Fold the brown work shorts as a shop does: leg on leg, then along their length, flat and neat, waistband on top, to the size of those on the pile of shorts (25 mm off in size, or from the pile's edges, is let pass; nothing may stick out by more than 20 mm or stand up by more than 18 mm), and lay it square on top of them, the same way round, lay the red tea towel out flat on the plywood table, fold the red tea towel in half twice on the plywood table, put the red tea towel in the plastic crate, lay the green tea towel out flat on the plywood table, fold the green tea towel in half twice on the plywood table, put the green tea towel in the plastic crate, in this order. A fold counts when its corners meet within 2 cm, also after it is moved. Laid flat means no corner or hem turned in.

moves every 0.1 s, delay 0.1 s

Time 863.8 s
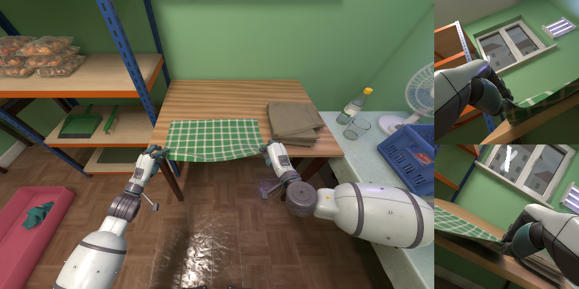C551 R552634348489572569496430572000t520552653i530563655m505561654e661576252 L441637348525540588490592461000t520451654i531437655m504442653e399640181 E500552

R501475518 L500473519495498500500
R500475521 L500474521495498500500
R500476523 L500475523495498501500
R500476525e500490511 L501475525495498501500
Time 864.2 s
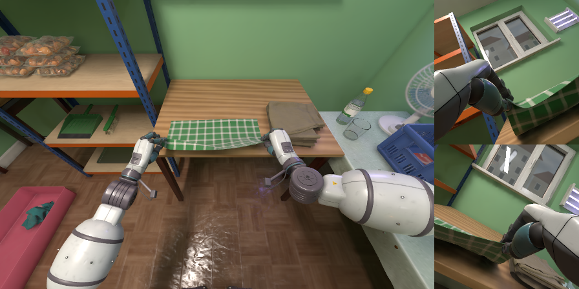C551 R552624355489572569496430572000t520552653i530563655m505561654e661572253 L441626355523547585491588454000t520451653i531437655m504442653e395641190 E500552

R500477526e498490513 L501476527495498500500
R500478528e498492513 L500477528495498500500
R500479529500499500500e497493513 L500477529495498500500
R499478529 L500477529495498501500
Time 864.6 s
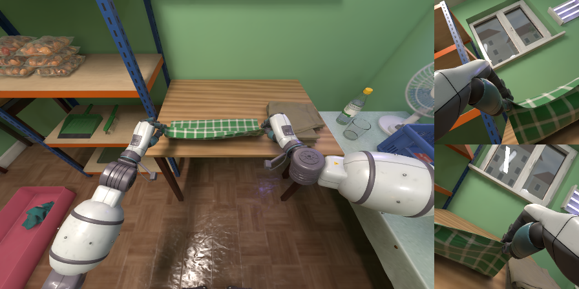C551 R552615365489572569496430572000t520552653i530563655m505561654e660569259 L441617366520553582492585448000t520451653i531437655m504442653e392641204 E500552

R500477528 L500477528495498501500
R499477527 L500477527495498501500e493493541
R501477527 L500476527496498500500e494492540
R500477526 L500476526496498500500
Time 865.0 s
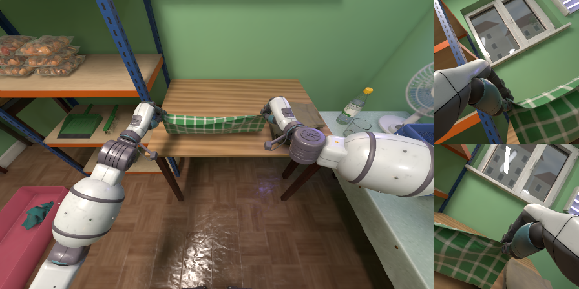C551 R552606377488572569495430572000t520552653i530563655m505561654e659566264 L441608377518559579492581441000t520451653i531437655m504442653e389639221 E500552

R500477524 L500476525496498500500
R500476524 L500475524497499500500
R501474524e496489513 L500474524497499500500
R500475524e497488513 L499474525497499500500
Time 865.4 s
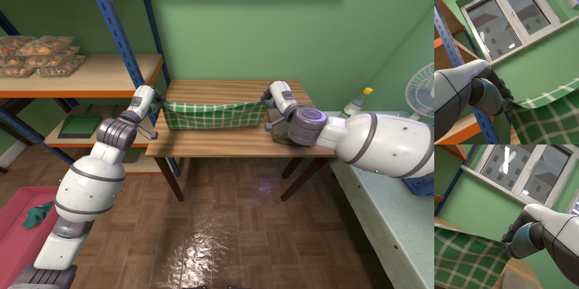C551 R552596388488572569495430572000t520552653i530563655m505561654e657563269 L441598388516563576494578437000t520451653i531437655m504442653e387636237 E500552

R499475524e495489514 L500474525497499500500
R500476524500499500500e495490513 L500475525497499501500
R501475525 L500474525497499501500
R500477525 L500476525497498500500
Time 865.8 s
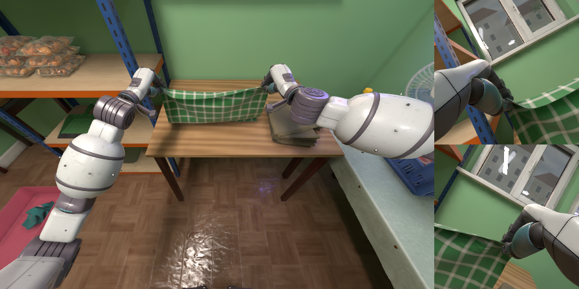C551 R552586397487572569495430572000t520552653i530563655m505561654e655559275 L441588398515566573494575434000t520451653i531437655m504442653e386630253 E500552

R499478525 L500477525497498500500
R500479526 L500479526497499500500
R500481526e491492515 L500480527497499500500
R500482527e491491515 L500482528498499500500
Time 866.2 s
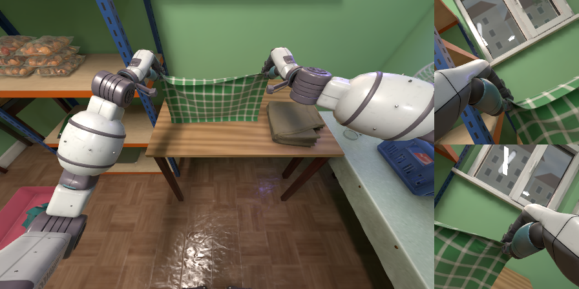C551 R551577408487572569495430572000t520552653i530563655m505561654e652556281 L441579408513570570495571430000t520451653i531437655m504442653e387623267 E500552

R501485528e490491516 L500484529498499500500
R500487529500500501500e489494516 L500487529
R500488531e488494517 L499488530
R500488532 L499488532
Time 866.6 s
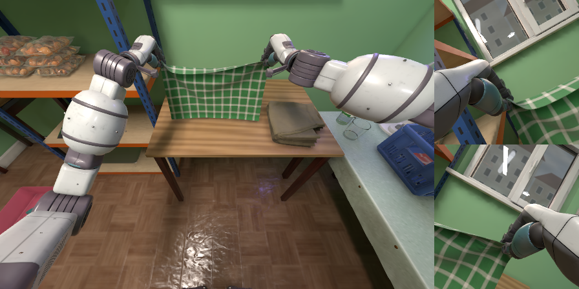C551 R551571419487572569495430572000t520552653i530563655m505561654e647553287 L441573420513572568496569428000t520451653i531437655m504442653e390617280 E500552

R500489533 L499489533
R500491533 L500490533
R501495533e484495518 L500494533
R500497533 L500497533
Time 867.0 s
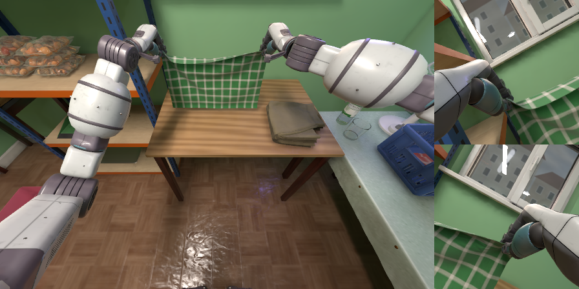C551 R551566433486572568495431572000t520552653i530563655m505561654e641551295 L441568433513572568496569428000t520451653i531437655m504442653e394610290 E500552

R500498533 L499498533
R500500533 L499500532
R500499531 L499500531
R500499527e484496515 L500500528
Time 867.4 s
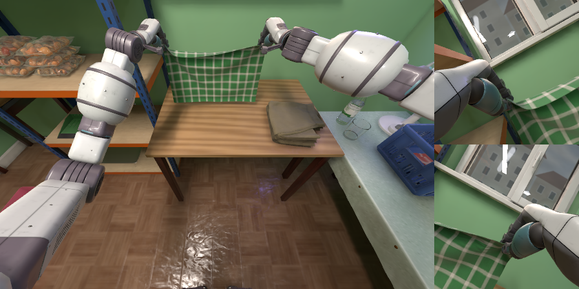C551 R551566446486572568495431572000t520552653i530563655m505561654e634550302 L441568447513572568496569428000t520451653i531437655m504442653e399604298 E500552

R500499521 L500500522
R500499515 L500500515
R500500508 L499499507
L500500502
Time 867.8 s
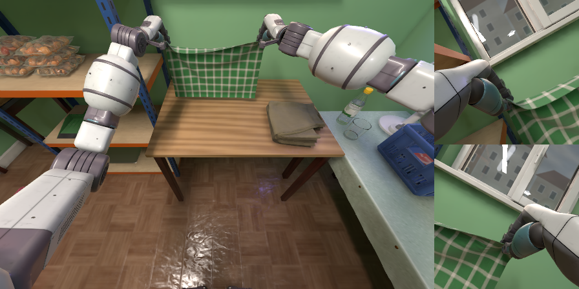C551 R551565456486572568495431572000t520552653i530563655m505561654e628548307 L440567456513572568496569428000t520451653i531437655m504442653e402599303 E500552

hold
hold
hold
hold
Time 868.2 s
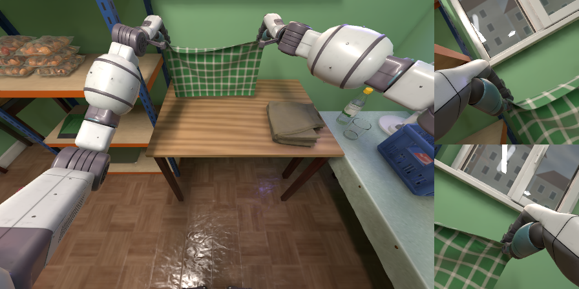C551 R551565456486571569495430572000t520552653i530563655m505561654e628549307 L440567457513572569496569428000t520451653i531437655m504442653e403599304 E500552

hold
hold
hold
hold
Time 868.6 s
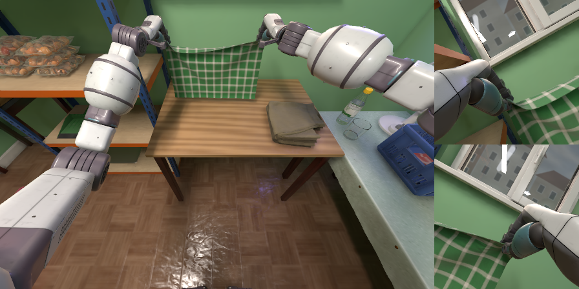C551 R551565456486571569495430572000t520551653i530563655m505561654e628549307 L440567457513572569496569428000t520451653i531437655m504442653e403599304 E500552

hold
hold
hold
hold
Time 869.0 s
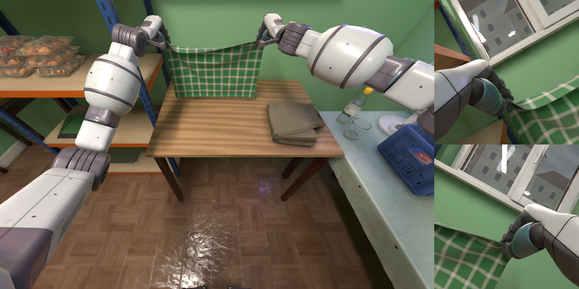C551 R551565456486571569495430572000t520552653i530563655m505561654e628549307 L440567457513572569496569428000t520451653i531437655m504442653e403599304 E500552

hold
hold
hold
hold
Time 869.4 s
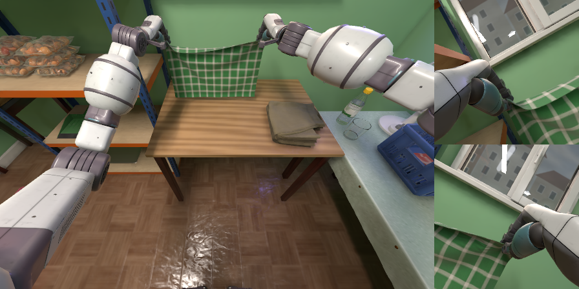C551 R551565456486571569495430572000t520551653i530563655m505561654e628549307 L440567457513572569496569428000t520451653i531437655m504442653e403599304 E500552

hold
hold
hold
hold
